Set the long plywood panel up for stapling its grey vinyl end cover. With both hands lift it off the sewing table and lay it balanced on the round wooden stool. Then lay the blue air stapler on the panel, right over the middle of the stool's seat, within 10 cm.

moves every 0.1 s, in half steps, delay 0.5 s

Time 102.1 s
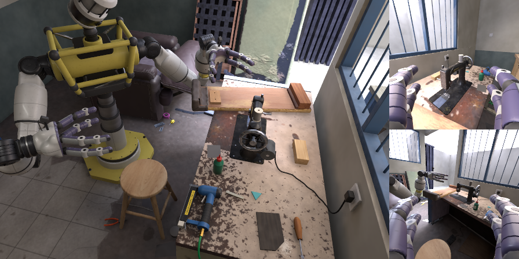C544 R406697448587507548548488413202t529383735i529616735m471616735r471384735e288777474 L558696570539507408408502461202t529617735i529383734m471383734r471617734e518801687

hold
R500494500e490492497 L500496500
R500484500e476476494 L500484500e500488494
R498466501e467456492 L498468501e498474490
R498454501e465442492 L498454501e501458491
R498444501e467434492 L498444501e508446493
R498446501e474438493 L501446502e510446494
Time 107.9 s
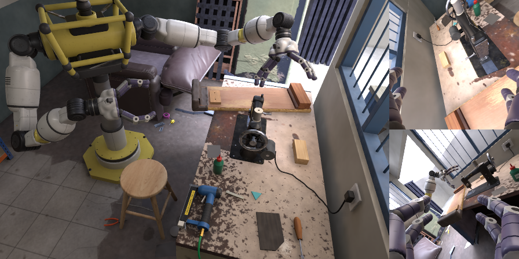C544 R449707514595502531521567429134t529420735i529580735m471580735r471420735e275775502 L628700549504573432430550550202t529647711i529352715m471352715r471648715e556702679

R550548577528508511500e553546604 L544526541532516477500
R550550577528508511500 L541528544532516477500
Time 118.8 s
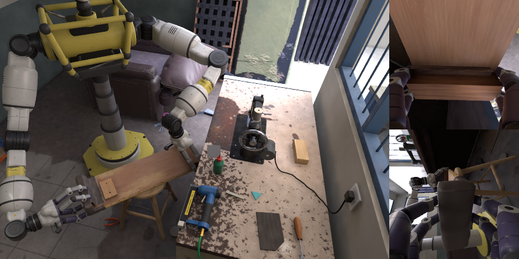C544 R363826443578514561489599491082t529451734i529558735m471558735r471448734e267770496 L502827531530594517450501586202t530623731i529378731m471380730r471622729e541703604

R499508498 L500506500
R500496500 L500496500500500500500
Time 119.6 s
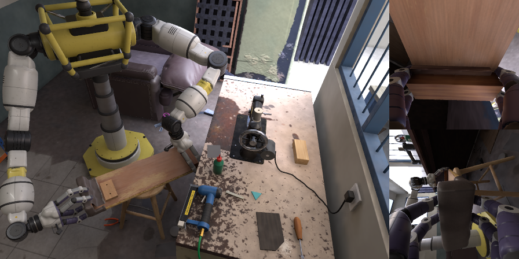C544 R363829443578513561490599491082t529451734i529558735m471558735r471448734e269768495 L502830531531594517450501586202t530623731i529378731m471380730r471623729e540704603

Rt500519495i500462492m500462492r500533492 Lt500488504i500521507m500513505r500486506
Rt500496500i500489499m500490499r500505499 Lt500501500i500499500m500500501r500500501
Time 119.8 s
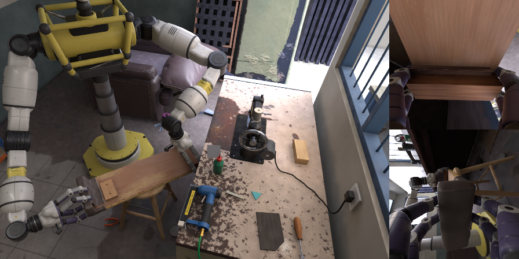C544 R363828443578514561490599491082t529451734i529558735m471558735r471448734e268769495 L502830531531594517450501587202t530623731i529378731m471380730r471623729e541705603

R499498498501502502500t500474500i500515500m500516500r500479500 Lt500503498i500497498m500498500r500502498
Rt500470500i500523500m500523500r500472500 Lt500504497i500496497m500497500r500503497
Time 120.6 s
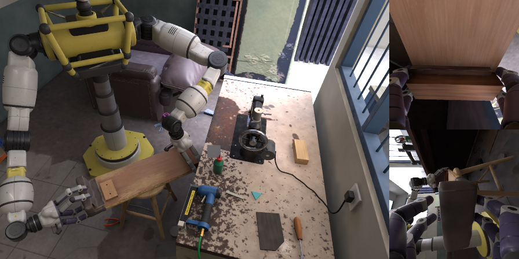C544 R363828442578514561489599492124t529424735i529574735m471574735r471427735e268769495 L502830531530594517450501587202t530627728i529374729m471375729r471627726e541704604

hold
hold
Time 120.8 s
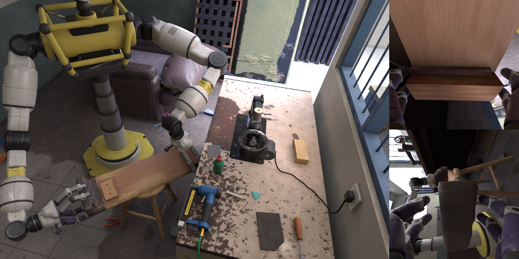C544 R363828442578514561489599492138t529419735i529583734m471583734r471418735e268769495 L502830531530594517450500587202t530643716i529360719m471355717r471643717e541705604

Lm500501500
hold
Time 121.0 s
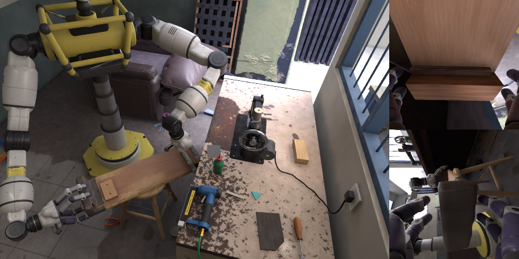C544 R363828442578514560489599492136t529420735i529581734m471581735r471419735e268769495 L502830531530594517450500587202t530647711i529352715m471352715r471648715e541705604

L501500502
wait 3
R471500492 L490468497t500492508i500509504m500510505r500490505
R443500486 L482436492t500488512i500513508m500513508r500486508
R421494490 L474404482t500488511i500513508m500513508e500456485
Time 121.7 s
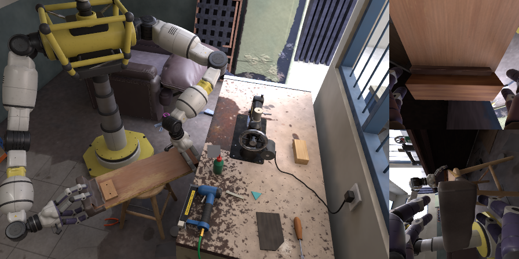C544 R363828442578514560489599492135t529420735i529581734m471580734r471419735e268769495 L502830531530594517450500587202t530647711i529352715m471353715r471648715e541705604

R419490508 L470396477t500488509i500510507m500511508r500490507e498450479
R422484526 L470392467t500488508i500514509m500513509r500487509e489450468
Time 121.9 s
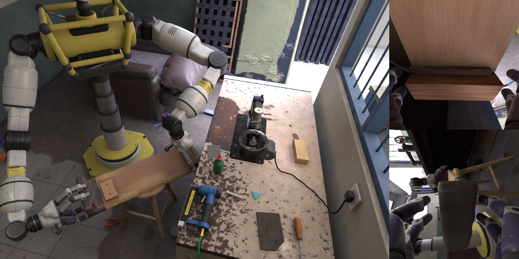C544 R363828442578514560489599492135t529420735i529581734m471580734r471419735e268769495 L502830531530594517450500587202t530647711i529352715m471353715r471648715e541705604

R425478540e403528553 L469392460t500490507i500512508m500512508r500488508e485454463
R432472550e395520556 L471396449503498501500t500492506i500512508m500512508r500488508e480454459
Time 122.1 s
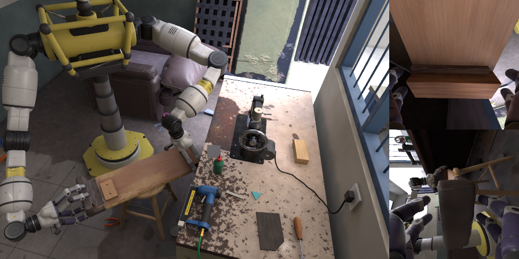C544 R360829441578514560489599492135t529420735i529581734m471580734r471419735e267769495 L501826531530594517450500587202t530643716i529356717m471357717r471643717e541704604

R433472554e400516556 L470400441499496503500t500492505i500510506m500511505r500489506e480456459
R432472552 L474402433496492506500t500492504i500511504m500511503r500489504e478456461
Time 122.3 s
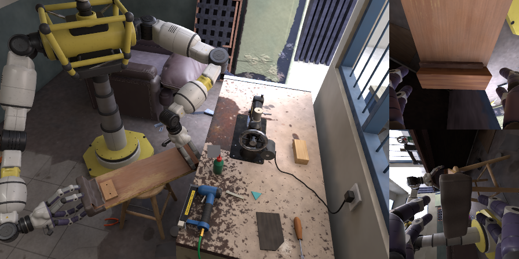C544 R352828441579514560489599492135t529420735i529581734m471580734r471419735e263768494 L498816529530594516450501587202t530635723i529365722m471365723r471636722e542700603

R430478547e418498543 L479410429492488507500t500492502i500512502m500512501r500489502
R430484534e426482525 L481414424488488509500t500493501i500513501m500513501r500487501
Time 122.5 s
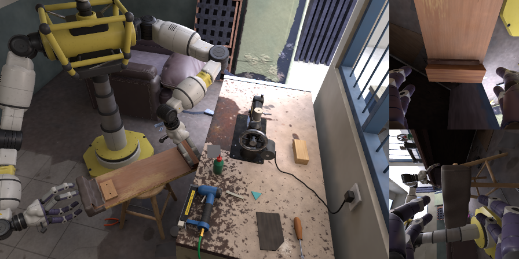C544 R344826444578515560488599491135t529420735i529581734m471580734r471419735e254771499 L495805525530594516450501587202t530627728i529372727m471372728r471629727e541695601

R433490522e443482514 L481414417487488510500t500494500i500511500m500512500r500488500
R459496510e474490506 L485420413485486510500t500494500i500511500m500512500r500488500
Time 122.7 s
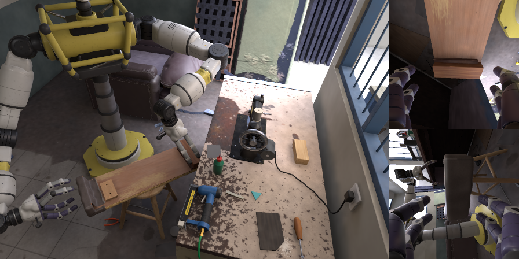C544 R337823449578516560487599490135t529420735i529581734m471580734r471419735e243773504 L492795520529594515450501586202t530622732i529378732m471379732r471622731e540690598

R486500503 L491426411483486511500t500491500i500510500m500510500r500489500
L492428409481484512500t500491500i500503500m500504500r500496500
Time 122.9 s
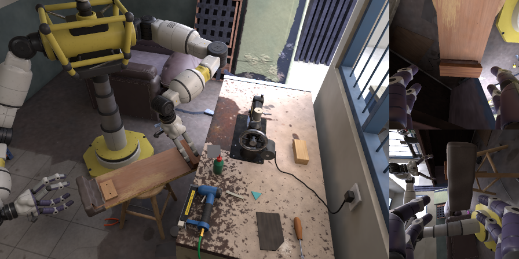C544 R331820454578516560487599490135t529420735i529581734m471580734r471419735e233774510 L489785513527595514447502585202t530617734i529386735m471387734r471615734e538685594

R500500500 L495432405481484512500t500490500i500503500m500503500r500496500
L498438402481484512500t500491500i500503500
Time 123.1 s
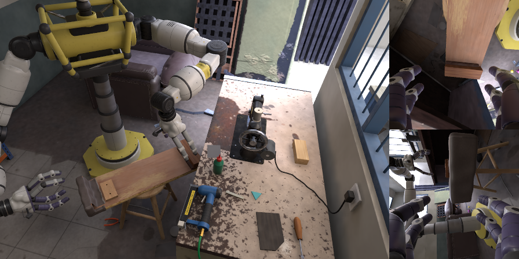C544 R323819457579516560487599491135t529420735i529581734m471580734r471419735e224773514 L487776505523597511443504582192t530612735i529394735m471395735r471606735e537682592

L504440400479484512500t500500501i500506501m500506501r500494501
L509442396477484513500t500492502i500520502m500520502r500479502e486484482
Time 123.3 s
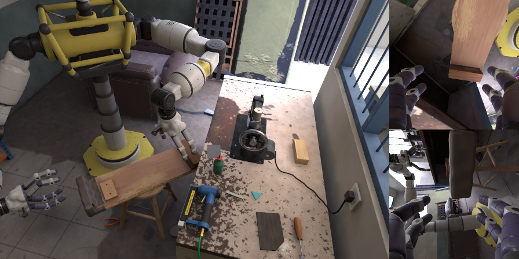C544 R320819458579515560488599491135t529420735i529581734m471580734r471419735e219771515 L486768496518598508439505579181t530608735i529401735m471403735r471599735e535679589

L513448396475482512500t500499499i500503500m500504500r500496500e487486484
L517452395475482512500t500486500i500516501m500516501r500484501e485492484
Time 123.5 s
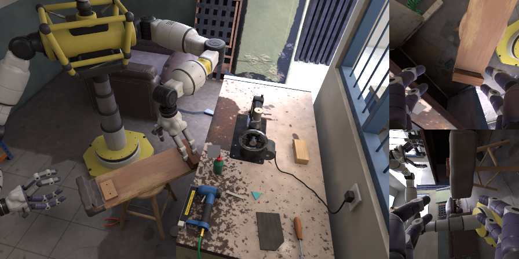C544 R320818458579514560489599492135t529420735i529581734m471580734r471419735e220771515 L485761486514599503434507575172t530601735i529404735m471406735r471595735e533677586

L524460396473482513500t500501498i500490498m500488498r500512498e490502487
L533464393471480514500e492506490
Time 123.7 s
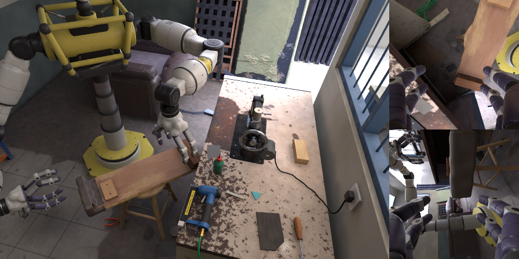C544 R320818458579514560489599492135t529420735i529581734m471580734r471419735e220771515 L485755476509600499429507570164t530595735i529406735m471407735r471594735e530676583

L539468397471478514500e493510492
L548472398469478514500e499510496
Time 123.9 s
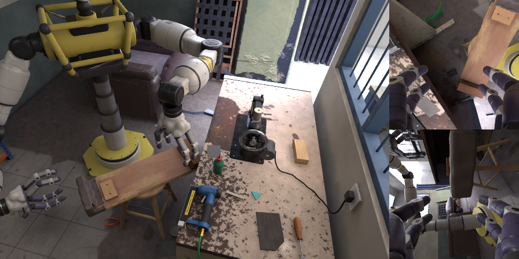C544 R320818458578514560489599492135t529420735i529581734m471580734r471419735e220771514 L486749465504600493425508565152t530593737i529416736m471417736r471583736e528674580

L557478398469478514500
L568484405469476514500
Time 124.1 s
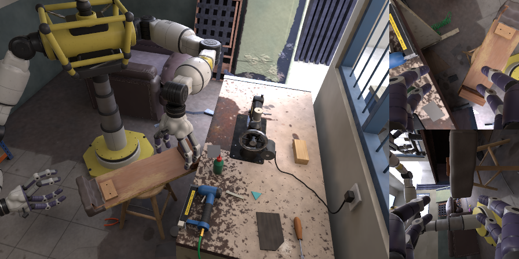C544 R320818458578514561489599492135t529420735i529581734m471580734r471419735e221771514 L487744454500599486420508560144t530588736i529419736m471421736r471580736e525673578

L572484405467474515500
L573482411467474515500
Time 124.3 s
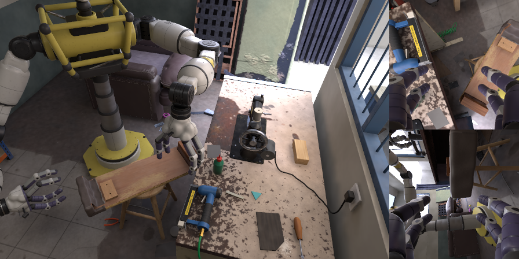C544 R320818458578514561489599492135t529420735i529581734m471580734r471419735e220771514 L490740443496598479416508553156t530592735i529410735m471410735r471590735e523673575

L570480417469476514500e501520504
Re503498501 L557474426474480510500e493506494
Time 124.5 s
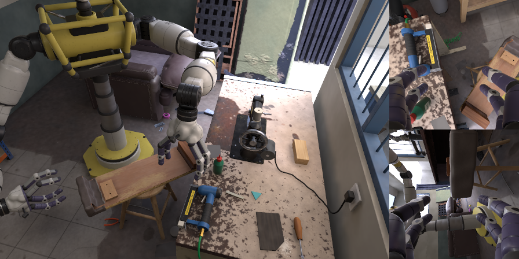C544 R320818458578514560489599492135t529420735i529581734m471580734r471419735e220771514 L495737433492595471411507546159t530592734i529408735m471408734r471592734e521674573

L538468438479486506500e488500492
Re496506501 L518482463e496502495
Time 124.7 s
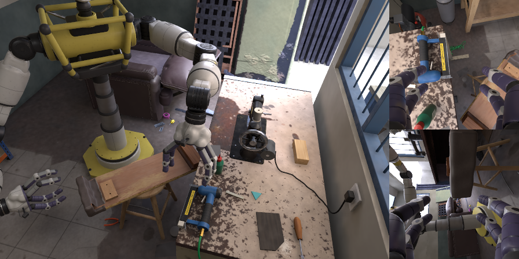C544 R320818458578514560489599492135t529420735i529581734m471580734r471419735e220772515 L502735422489592462407505537159t530592734i529408735m471408734r471593734e519676571

L508492482492494497500
hold
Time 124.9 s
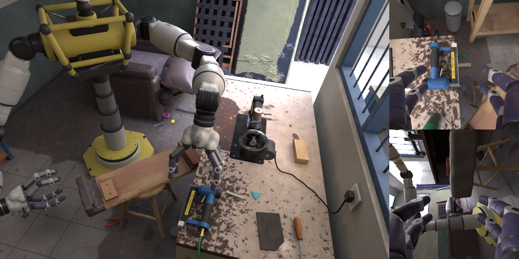C544 R320818458578514560489599492135t529420735i529581734m471580734r471419735e220772514 L509733413487587453404501529159t530593734i529408735m471407734r471593734e518678570

hold
hold
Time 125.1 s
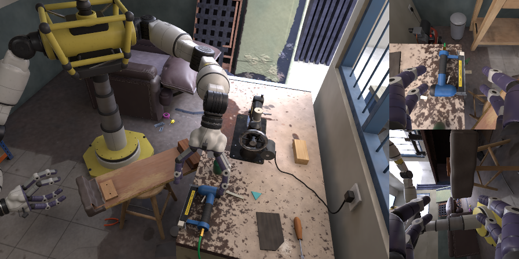C544 R320818458578514560489599492135t529420735i529581734m471580734r471419735e221771514 L514730406485583446403498524159t530593734i529408735m471407734r471593734e515678568

hold
L494522490498498501500t500485500i500512500m500513500r500487500
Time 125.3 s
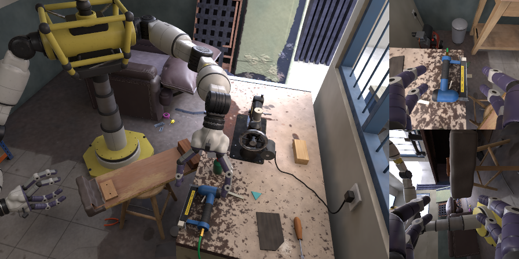C544 R320818458578514560489599492135t529420735i529581734m471580734r471419735e221771514 L515728402486582444403498523159t530593734i529408735m471407734r471593734e513677566

L488542479498496501500
L485562472500496500500i500512500m500513500r500487500
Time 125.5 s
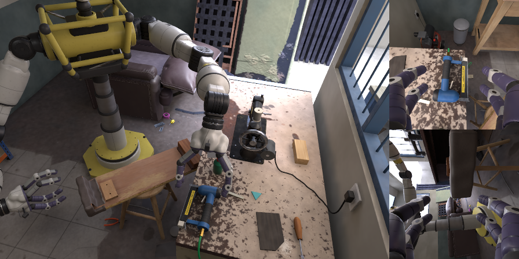C544 R320818458578514560489599492135t529420735i529581734m471580734r471419735e220771515 L515728402488581443402500521159t530593734i529408735m471407734r471593734e514678566

L487566471499494498500t500497500i500512500m500513500r500487500
L491566476i500512500m500513500r500487500
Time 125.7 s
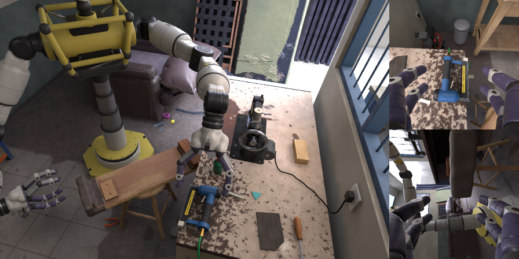C544 R320818458578514560489599492135t529420735i529581734m471580734r471419735e220771514 L515728403488581443402500521159t530593734i529408735m471407734r471593734e515678567

L493568477t500497500i500512500m500513500r500487500
L496564480t500493500i500512500m500512500r500488500
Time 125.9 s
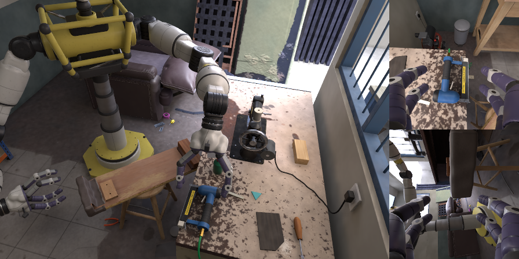C544 R320818458578514560489599492135t529420735i529581734m471580734r471419735e220771514 L515730401488581442402500520146t530585735i529413735m471413734r471587734e514678567

L495552483t500491500i500505500m500505500r500495500
L496530491t500491500i500505500m500501500r500495500
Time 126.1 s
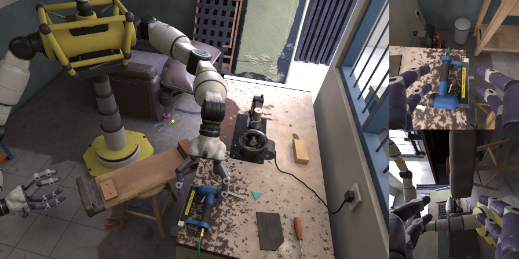C544 R320819458578514560489599492135t529420735i529581734m471580734r471419735e220771515 L513737398489581442402500519133t530578734i529420734m471421734r471579734e511681564

L498526494t500489500i500504500m500501501r500499501
Lt500496500i500510499m500512500r500488500
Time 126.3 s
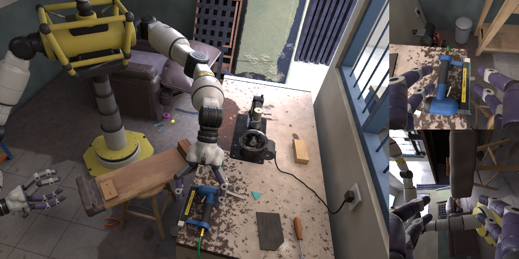C544 R320818458578514560489599492135t529420735i529581734m471580734r471419735e220771515 L513744396490581442402500517124t530578735i529428734m471430734r471570734e508684562

L502502499t500489499i500522497m500527498r500473498
Lt500481497i500534493m500541494r500459493
